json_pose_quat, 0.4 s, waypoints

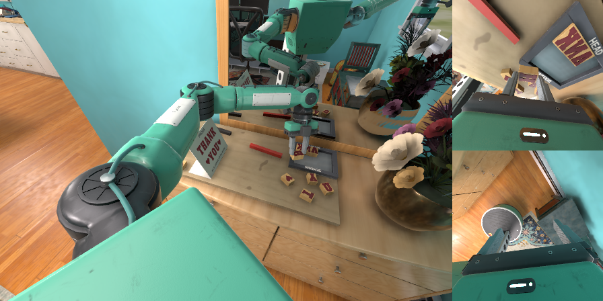R 374 -439 347, 0 0 -100, 1 -100 0, 110. L 667 291 99, -19 -30 -94, 86 -51 -1, 41. Base. Head 50 44. Camera 119 76 612, 45 55 -70, 77 -64 0
{"right": {"position": [0.374, -0.439, 0.347], "rotation": [0.002, -1.000, -0.003, 0.001], "gripper": 0.110}, "left": {"position": [0.667, 0.291, 0.099], "rotation": [0.086, 0.854, 0.487, -0.158], "gripper": 0.041}, "base": [0.000, 0.000, 0.000], "head": [0.877, 0.763]}

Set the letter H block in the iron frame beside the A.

{"right": {"rotation": [0.004, -1.000, -0.003, 0.001]}, "left": {"position": [0.751, 0.258, 0.099], "rotation": [0.131, 0.633, 0.754, -0.116], "gripper": 0.031}, "base": [0.000, -0.001, 0.000]}
